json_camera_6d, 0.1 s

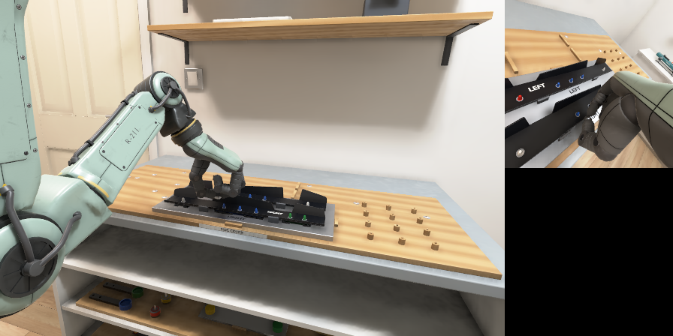R -78 73 655, -8 93 35, 98 1 21, 1, tips 22 41 128, 25 69 130, 8 52 85, -14 49 76. Base. Camera 312, 3 -96 -27
{"arm": {"position": [-0.078, 0.073, 0.655], "rotation": [-0.193, -0.355, 0.915, 0.978, 0.008, 0.209], "gripper": 0.001, "thumb": [0.022, 0.041, 0.128], "index": [0.025, 0.069, 0.130], "middle": [0.008, 0.052, 0.085], "ring": [-0.014, 0.049, 0.076]}, "base": [0.000, 0.000, 0.000]}

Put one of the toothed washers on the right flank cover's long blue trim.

{"arm": {"position": [-0.071, 0.074, 0.652], "rotation": [-0.175, -0.354, 0.919, 0.982, 0.005, 0.189], "gripper": 0.000, "thumb": [0.022, 0.042, 0.128], "index": [0.025, 0.068, 0.130], "middle": [0.008, 0.052, 0.085], "ring": [-0.014, 0.049, 0.076]}, "base": [0.000, 0.000, 0.000]}
